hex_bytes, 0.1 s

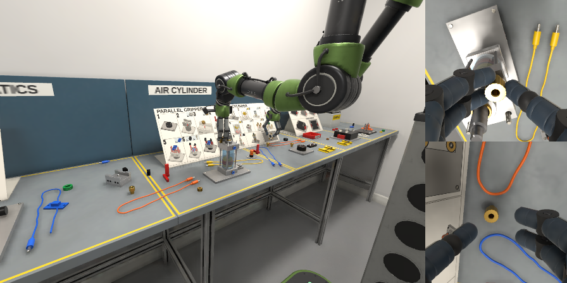R 391 301 1207, 0 100 0, 75 0 -66, 34, tips 0 -26 145, 12 25 146, -12 25 146. L 42 216 790, -1 100 0, -19 0 98, 9, tips 0 16 146, 12 -9 146, -12 -12 147. Base. Camera 388, 1 29 96, 100 -3 0

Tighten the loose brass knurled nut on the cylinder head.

800800800800800800BAD800800800800800800800800800800800800800800800FFF8008008008008008008008047EE800800800
